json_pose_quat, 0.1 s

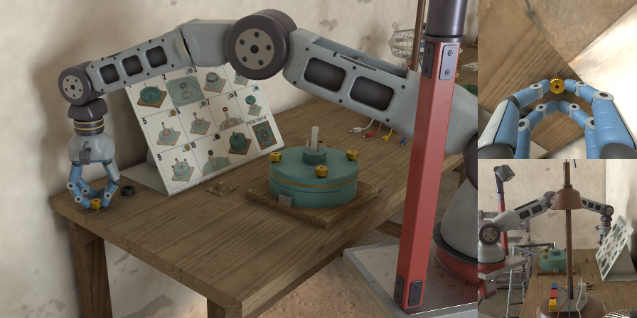R 738 639 20, 0 1 -100, 14 99 1, 18, tips 18 -17 146, 18 17 146, -18 6 142, -18 -6 142. Base. Camera -348 608 530, 90 -23 -38, -26 -97 0
{"arm": {"position": [0.738, 0.639, 0.020], "rotation": [0.001, 0.069, 0.998, 0.004], "gripper": 0.018, "thumb": [0.018, -0.017, 0.146], "index": [0.018, 0.017, 0.146], "middle": [-0.018, 0.006, 0.142], "ring": [-0.018, -0.006, 0.142]}, "base": [0.000, 0.000, 0.000]}

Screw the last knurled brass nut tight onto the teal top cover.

{"arm": {"position": [0.739, 0.638, 0.026], "rotation": [0.001, 0.066, 0.998, 0.004], "gripper": 0.003, "thumb": [0.018, -0.003, 0.141], "index": [0.018, -0.002, 0.139], "middle": [-0.018, -0.001, 0.138], "ring": [-0.018, 0.001, 0.139]}}
